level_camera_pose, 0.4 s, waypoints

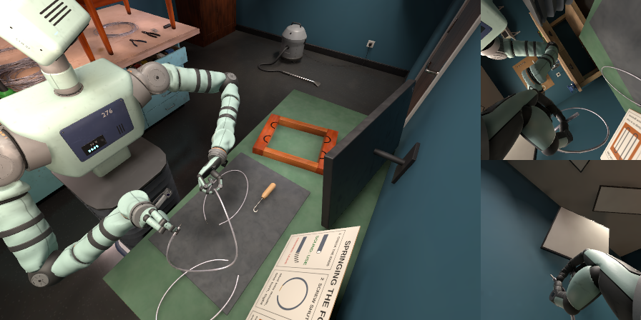R -129 468 200, 85 7 -52, -9 -96 -28, 0, tips 15 32 91, 16 43 92, 6 38 52. L -75 603 385, 39 22 -89, 89 13 43, 0, tips 15 -31 91, 16 -44 93, 6 -38 52. Base. Camera 834, 1 76 66, 100 -1 0
R468617300585507448491404472000t500500500i500500500m500500500 L481651346539522411589513543000t500500500i500500500m500500500 B500500500

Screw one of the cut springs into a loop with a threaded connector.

R468618299585501447487404477000t499511495i503487490 L483652349532510406595492531001t501487493i503513490
